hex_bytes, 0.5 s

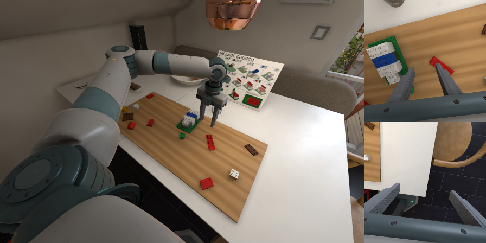R 470 243 11, 0 100 0, 78 0 -62, 128. L 123 468 499, -1 100 0, 73 0 -68, 55. Base. Head 38 43. Camera 574, 0 69 73, 100 0 0

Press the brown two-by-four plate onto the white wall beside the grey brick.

7FF8068018008008000009EFD828CD8037FFA5182D800800800800800
